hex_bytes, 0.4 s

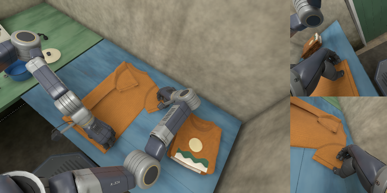R 165 724 426, -1 100 1, -39 -2 92, 31, tips 15 23 124, 21 70 125, 4 70 125, -13 71 122, -28 73 109. L -110 711 204, 1 100 -1, -87 1 50, 29, tips 15 -25 124, 21 -69 125, 4 -69 125, -13 -70 122, -27 -72 109. Base. Camera 1531, 9 84 53, 99 -11 0

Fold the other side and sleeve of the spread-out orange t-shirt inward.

7F7806850800800800AB38008008008008008008008008008008008008008008008187938EC81280B83CB29800800800800800800800800800800800800800800800800800800
